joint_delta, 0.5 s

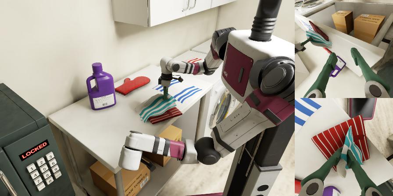R joints -11 42 127 48 -103 41, 295 -366 88, 4 10 -99, 30 95 11, 4. L joints 33 1 72 55 -96 -8, 485 31 94, -9 -78 -62, 41 54 -73, 40. Torso joints 927. Camera 471 628 727, -6 -84 -54, -100 8 -2

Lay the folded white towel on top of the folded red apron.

R463442483397493444496
